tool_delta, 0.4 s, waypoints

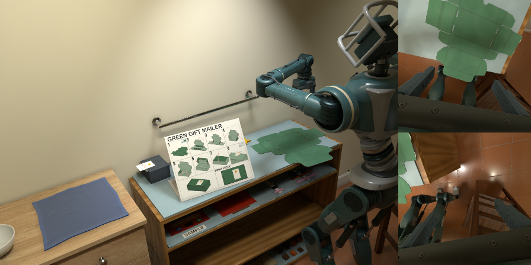R 923 760 1807, -11 98 -15, 82 18 54, 110. L 474 710 1653, 0 100 0, 87 0 50, 110. Base. Camera 1765, -3 46 89, 100 7 0

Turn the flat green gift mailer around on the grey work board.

R565427628516488459500 L500500500 B500500500
